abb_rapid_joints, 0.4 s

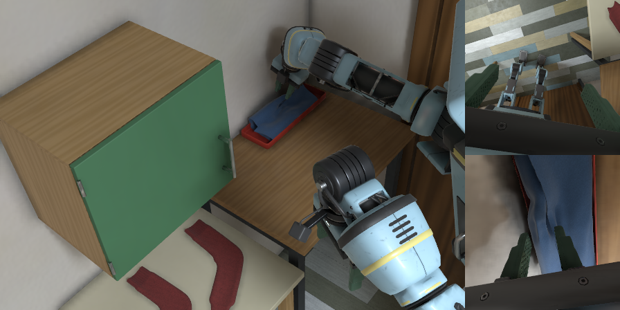R joints 119 57 118 55 71 51 41, 178 -881 97, 14 -26 -96, -47 83 -29, 32. L joints 118 1 -67 75 99 -116 79, 431 -31 414, -1 0 -100, 0 -100 0, 110. Torso joints 491. Base. Camera 747 514 1266, -19 -70 -69, -94 34 -8
T_ROB_R: MoveAbsJ [118.8,57.1,118.3,55.0,71.0,50.7,41.1], vmax, fine, tool0;
T_ROB_R: g_MoveTo 32.2;
T_ROB_L: MoveAbsJ [117.9,1.4,-67.0,75.0,98.8,-115.7,78.6], vmax, fine, tool0;
T_ROB_L: g_MoveTo 110.0;
Set_torso [490.8];
Set_base [0.0,0.0,0.0];

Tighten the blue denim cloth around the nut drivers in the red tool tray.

T_ROB_R: MoveAbsJ [119.9,59.8,126.6,58.5,78.8,37.4,28.4], vmax, fine, tool0;
T_ROB_R: g_MoveTo 25.2;
Set_base [-0.2,0.1,0.0];
